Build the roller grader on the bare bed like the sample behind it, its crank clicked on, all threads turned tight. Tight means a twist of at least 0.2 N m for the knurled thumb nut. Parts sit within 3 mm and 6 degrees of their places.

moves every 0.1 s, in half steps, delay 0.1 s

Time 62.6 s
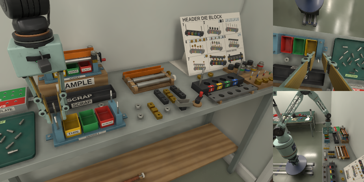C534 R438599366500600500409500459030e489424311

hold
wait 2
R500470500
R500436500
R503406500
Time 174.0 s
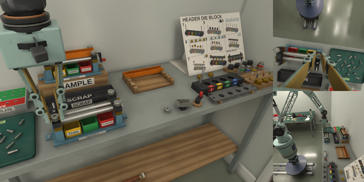C534 R444586351500600500409500459023e497410299

R500502500500500500510
R500502500500500500504
hold
hold
hold
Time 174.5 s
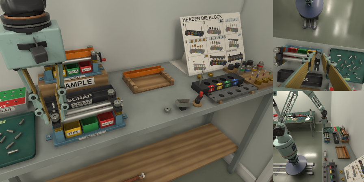C534 R444587351500600500409500459028e497410299

hold
R511500483
R515500474
R500498513
R481500559
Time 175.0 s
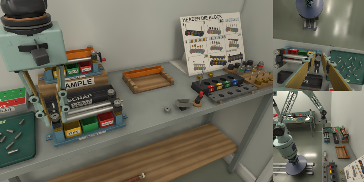C534 R446586348500600500409500459028e498409297

R475502551
R481500508
R502500458
R525500433
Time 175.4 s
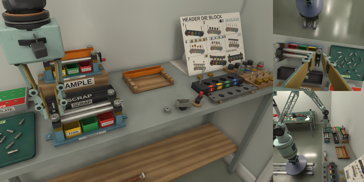C534 R441586356500600499409500459028e496412301

R528500451
R521500493
R498500542
R475500567
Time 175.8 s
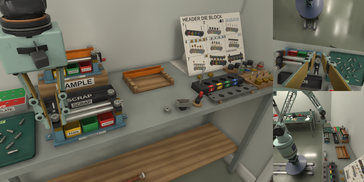C534 R447586347500600501409500459028e498408296

R472500552
R481500508
R502500458
R524502435
